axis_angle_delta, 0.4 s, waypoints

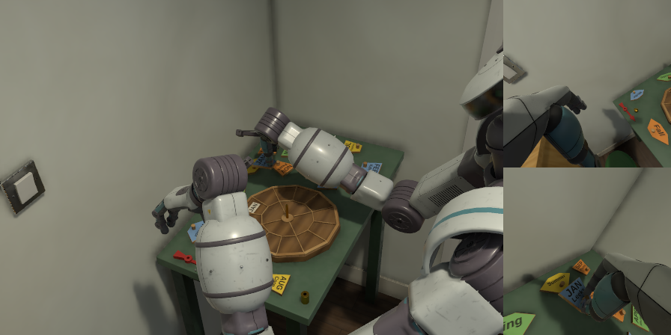R 802 -391 82, 6 -1 -100, 36 -93 3, 0, tips 21 44 153, 24 73 154, 9 55 79. L 673 188 315, 0 0 -100, -100 0 0, 119, tips 21 14 152, 30 -130 154, 6 -130 154. Base. Camera 45 870 1205, 43 -66 -62, -86 -50 -8

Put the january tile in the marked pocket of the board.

right position: -4.0 14.4 -0.1; rotation: 0.07 -0.42 0.90 3.6; gripper: 0.0; thumb: 0.2 1.3 -0.4; index: 0.2 -1.1 -0.4; middle: 0.0 0.0 0.0
left position: 0.0 0.0 0.0
base: 0.0 0.0 0.0
